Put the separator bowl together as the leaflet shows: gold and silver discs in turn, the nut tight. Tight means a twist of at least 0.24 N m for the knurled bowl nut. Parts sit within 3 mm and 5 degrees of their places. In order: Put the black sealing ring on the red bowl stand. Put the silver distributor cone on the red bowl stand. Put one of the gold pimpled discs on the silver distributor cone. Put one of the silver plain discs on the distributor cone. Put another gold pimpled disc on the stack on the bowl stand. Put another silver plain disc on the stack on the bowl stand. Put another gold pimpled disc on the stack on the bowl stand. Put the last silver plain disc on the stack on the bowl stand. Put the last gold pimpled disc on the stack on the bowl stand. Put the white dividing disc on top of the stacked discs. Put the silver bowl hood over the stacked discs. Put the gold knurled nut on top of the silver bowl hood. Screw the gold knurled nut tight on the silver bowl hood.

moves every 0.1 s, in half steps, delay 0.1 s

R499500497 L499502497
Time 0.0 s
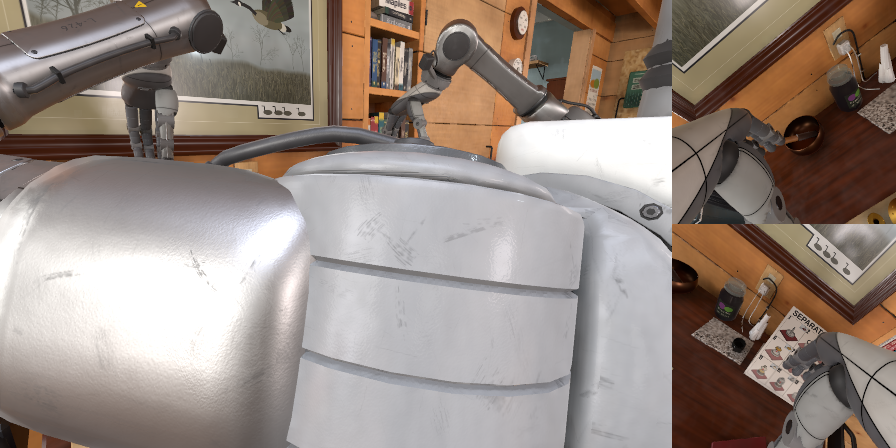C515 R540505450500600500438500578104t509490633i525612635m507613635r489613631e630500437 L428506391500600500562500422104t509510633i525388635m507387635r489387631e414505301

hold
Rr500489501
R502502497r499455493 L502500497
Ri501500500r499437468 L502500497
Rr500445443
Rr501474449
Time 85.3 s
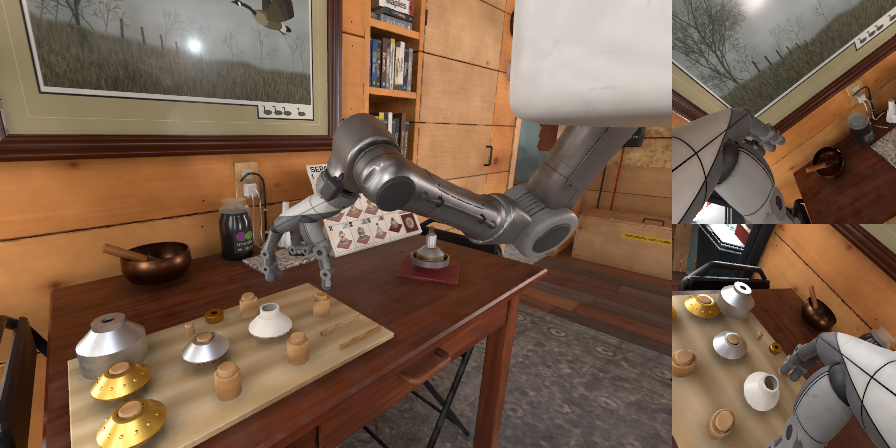C515 R480554370501600500411500545085t510500634i526601635m507601636r489543571e581535387 L428436391500600500562500422104t509510633i525388635m507387635r489387631e414435301

R421510411499486502500e415492462
R421510411499486502500e416488460
R423510413499486502500e418484457
R423510413499486502500e414472471
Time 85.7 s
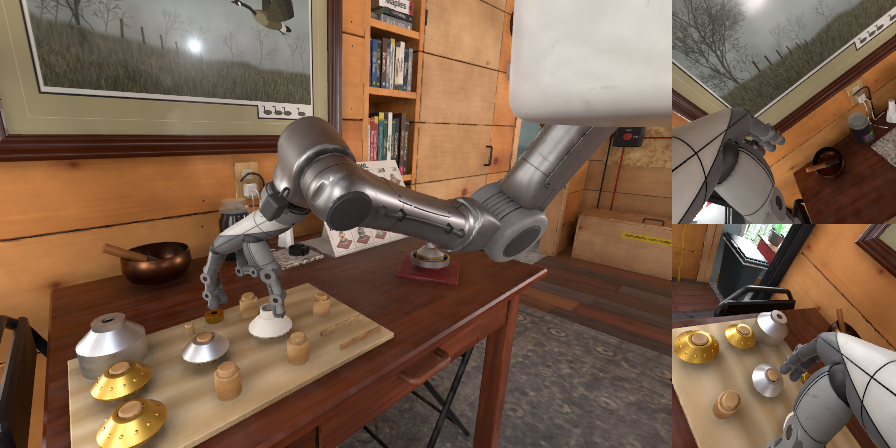C515 R464556352501600500407501536085t510500634i526601635m507601636r489543571e564533379 L428436391500600500562500422104t509510633i525388635m507387635r489387631e414435301

R422510414499486502500e406452499
R422512414499486502500e397434512
R428522420499488502500e399426513
R437536428498488503500e409426508
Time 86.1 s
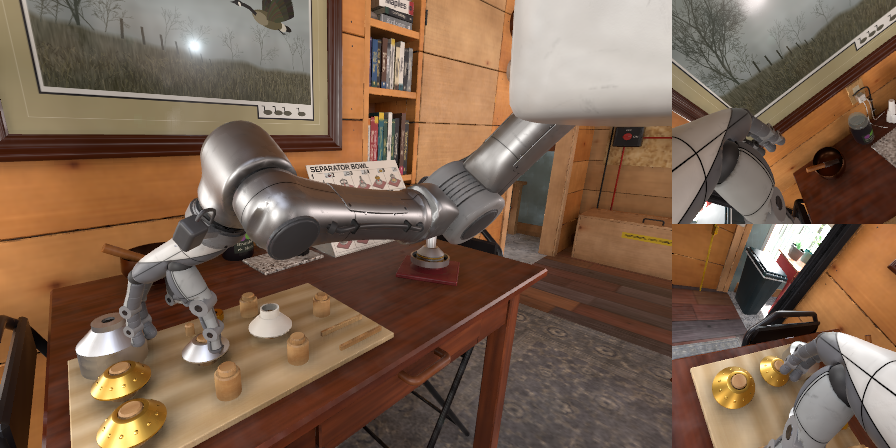C515 R448559334501600501404501527085t510500634i526601635m507601636r489543571e544521378 L428436391500600500562500422104t509510633i525388635m507387635r489387631e414435302

R454544449498490503500e433440504
R477546473e458458506
R494536491e480476509
hold
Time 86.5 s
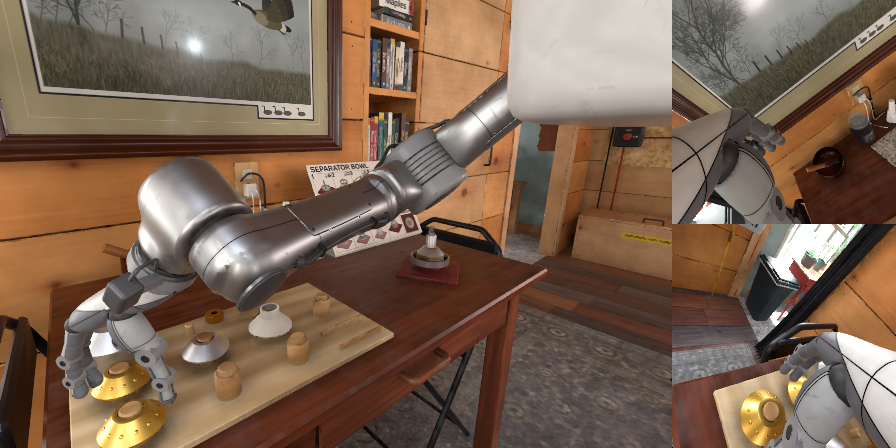C515 R441568327500600501403500523085t510500634i526601635m507601636r489543571e534513378 L428436390500600500562500422104t509510633i525388635m507387635r489387631e414435302

L504500500
hold
hold
hold
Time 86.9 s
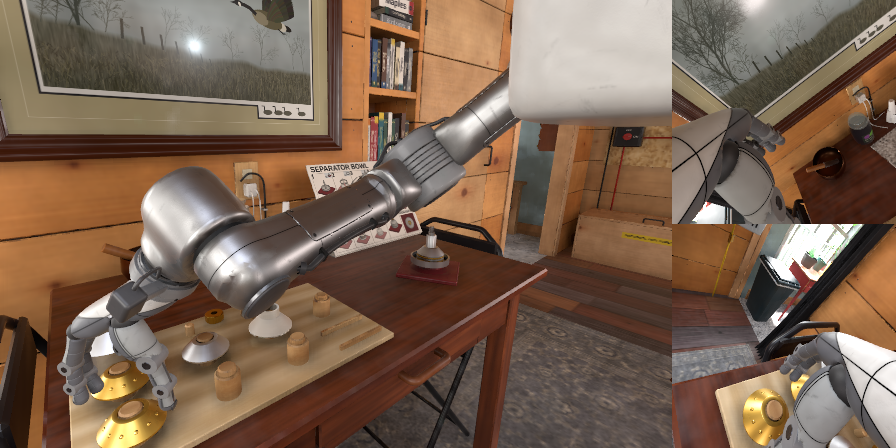C515 R441568327500600500403500523085t510500634i526601635m507601636r489543571e534512379 L428436391500600500562500422104t509510633i525388635m507387635r489387631e414435302

hold
R505502503
hold
hold
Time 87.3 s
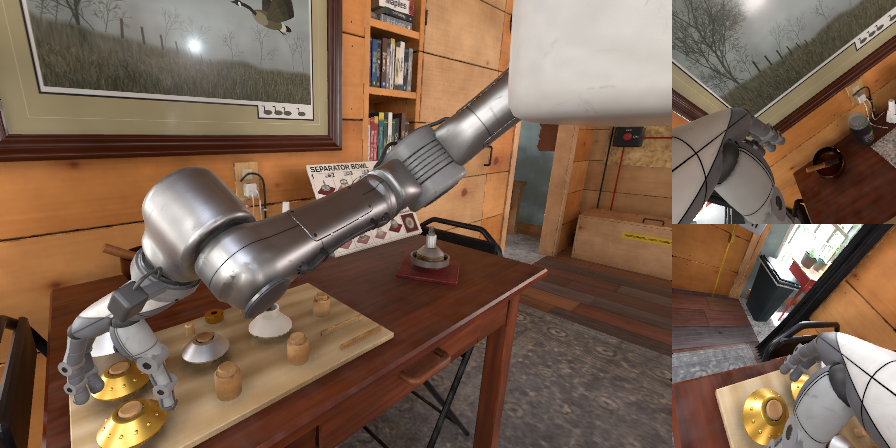C515 R441568328500600500403500523085t510500634i526601635m507601636r489543571e535513379 L428436391500600500562500422104t509510633i525388635m507387635r489387631e414435302

hold
R503522499i500498500m500499500e491490503
R503540499t501503500i500496500m500496500e485484505
R502546501e482480505
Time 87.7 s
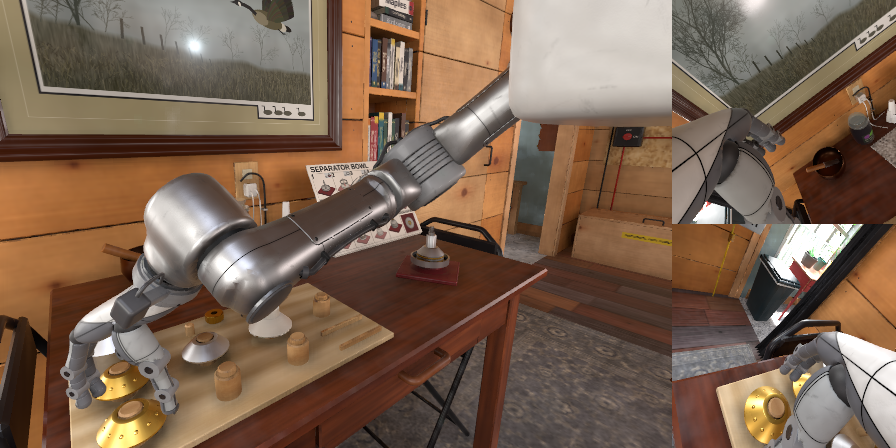C515 R441572328500600500403500523083t510501634i526599635m507600636r489543571e533511380 L428436391500600500562500422104t509510633i525388635m507387635r489387631e414435302

R502538501t501503500e483480504
R503524499i500498500e489484502
Rt500506500i499496500m500496499r500500498
Rt500499500i499500500m500500499r500501500
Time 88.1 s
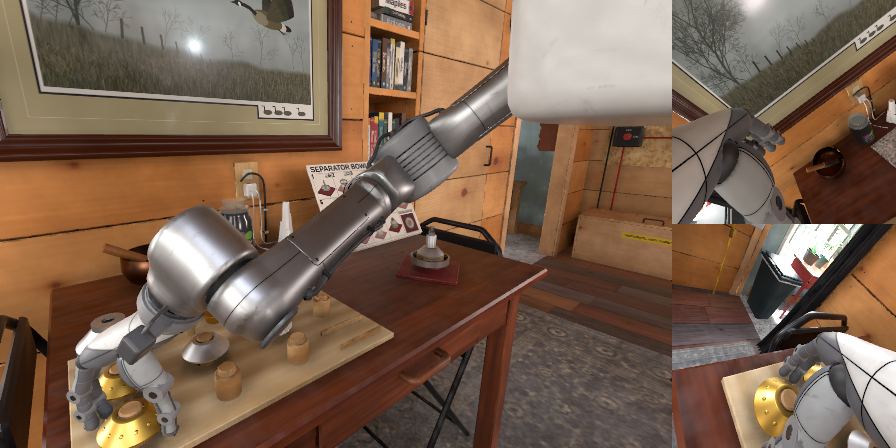C515 R441577328500600500403500523075t511505634i526596635m507597635r489543571e532509380 L428436391500600500562500422104t509510633i525388635m507387635r489387631e414435302

Rt500500499i500501500r500500501
R502500501t500500499i500498500m500498501r500500501
Rt501505500i500495500m500495501
Rt501506500i500495500
Rt501506501i500495500m500495500
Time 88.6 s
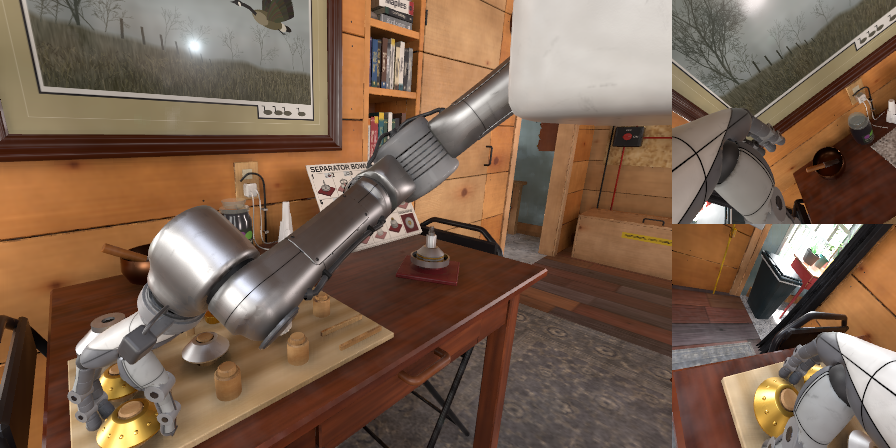C515 R441577328500600500403500523069t512508634i525593635m507593636r489543571e532509380 L428436391500600500562500422104t509510633i525388635m507387635r489387631e414435302

Rt501505500i500496500m500495499
Rt500504500i500498500m500498499
Rt500508500i500497500m500497499r500500497
Rt501513499i500496500m500495499
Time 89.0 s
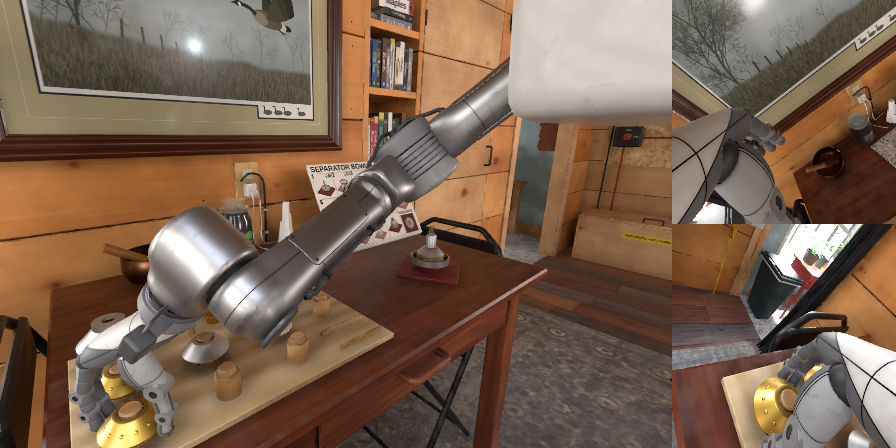C515 R441577328500600500403500523065t512509634i525590635m507591635r489543571e532509380 L428436391500600500562500422104t509510633i525388635m507387635r489387631e414435302

Rt500512500r500500497
Rt500513499i500494500m499493499r500500497
Rt500512499r500500497
Rt500512499r500500497
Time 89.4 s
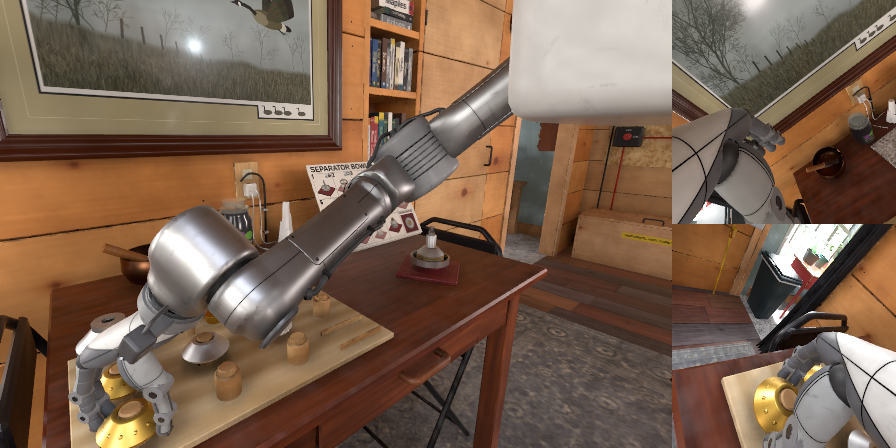C515 R441577328500600500403500523064t512511634i526590635m507591635r489544567e532509380 L428436391500600500562500422104t509510633i525388635m507387635r489387631e414435302

Rt500512499r500500497
R503496499t500512499r500501497
R503476499t500512499m500493499r500501497
R502452501t500512499e486474522
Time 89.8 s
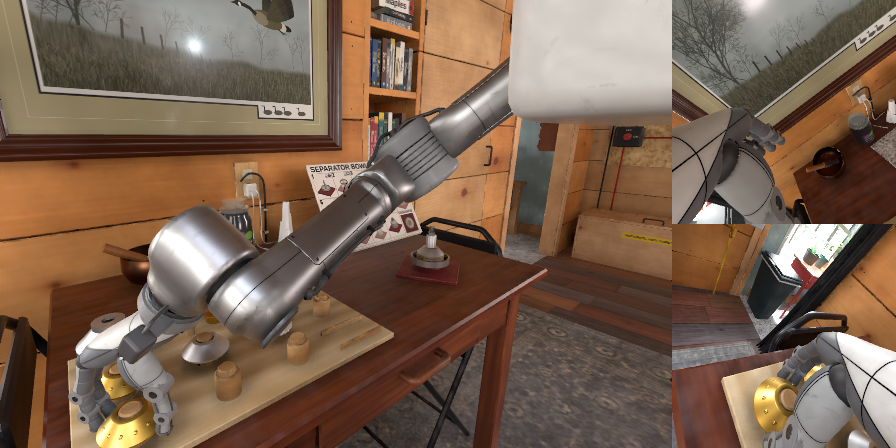C515 R441577328500600500403500523063t512511634i526590635m507591635r489544563e531508381 L428436391500600500562500422104t509510633i525388635m507387635r489387631e414435302

R506428506t500512499r500501498e474444540
R516418515500502500500t500512499e478438553
R539430539501508498500t500512499r500501499e506456565
R562456563499512497500t500512499r499502499e534482577
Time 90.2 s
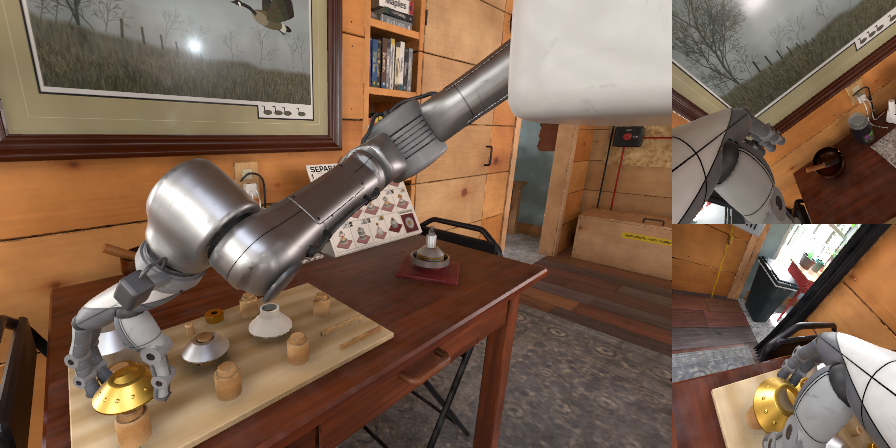C515 R443562330499600500403499524063t512511634i526590636m507591635r489545561e529499390 L428436391500600500562500422104t509510633i525388635m507387635r489387631e414435302

R577476580498514499500t500512499e554494582
R581488585500512500500t500512499e564496582
R581494585501512498500t500512500i499494500e568496575
R582496583502514497500t500512500e579508565
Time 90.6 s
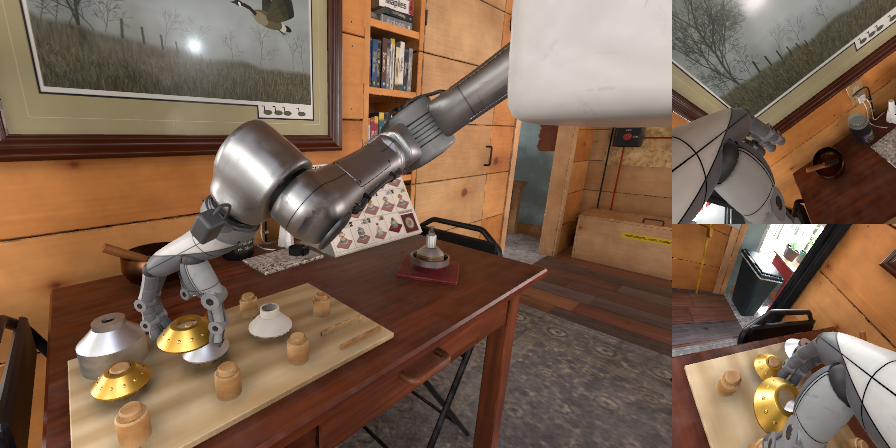C515 R458557346499600500405499532063t512511634i526590636m507591635r488547560e543499407 L428436391500600500562500422104t509510633i525388635m507387635r489387631e414435302

R580496582501514498500t500512499
R582498583501514498500t500513499m500494500
R581498585499514497500t500513499
R581496585499514497500t500512499e586482558
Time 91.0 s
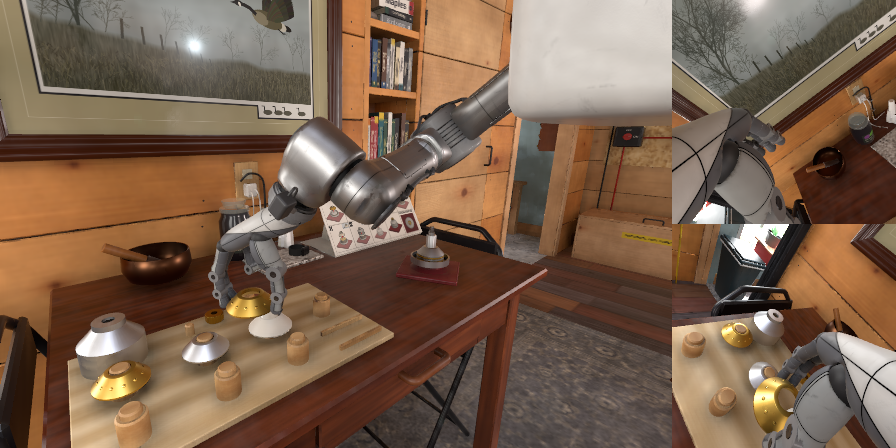C515 R473555362499600500409499541063t512511634i526590636m507591635r488547560e561501418 L428436391500600500562500422104t509510633i525388635m507387635r489387631e414435301

R581496585501514498500t500512499e588476556
R581496585501514498500t500512499e591474551
R582496583501514498500t500512499e597474545
R580496582501512498500t500512499e597468541
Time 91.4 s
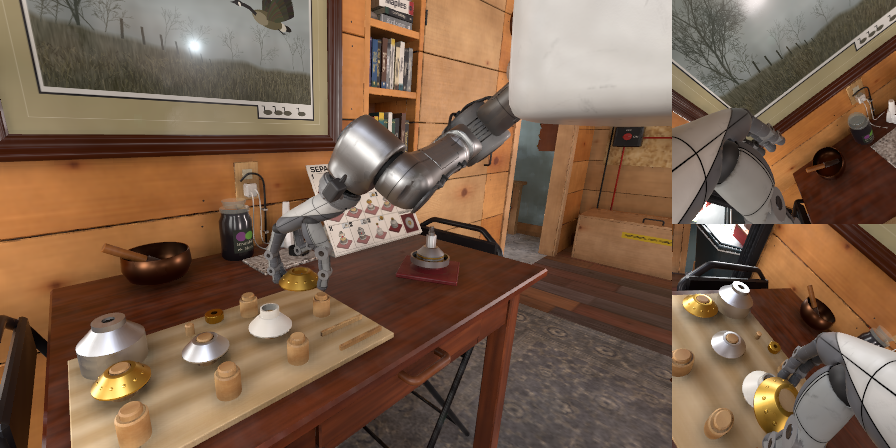C515 R489554380500600500413500550063t512511634i526590636m507591636r488547560e580497428 L428436391500600500562500422104t509510633i525388635m507387635r489387631e414435301

R580496582500512500500t500512499e599464535
R580496582500514500500t500512499e599460530
R580494582501514498500t500512499e601458524
R579494584501514498500t500512499e598452518
